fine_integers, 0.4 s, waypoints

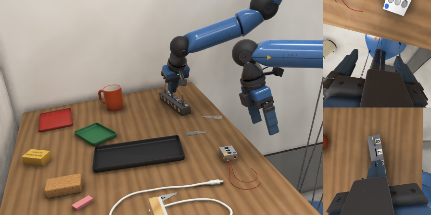R 588 -306 73, 17 -47 -87, -94 -33 0, 3. L 357 130 94, -21 6 -98, 17 -98 -10, 94. Base. Camera 680 1139 628, -3 -92 -40, -99 8 -11
58768,-30637,7346,22628,-16049,6081,333,35695,13017,9442,-30317,-2702,3158,9400,0,0,0

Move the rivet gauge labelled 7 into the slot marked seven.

58779,-30639,7918,22752,-15947,5994,0,35692,13003,9450,-30347,-2713,3061,9400,56,-23,1
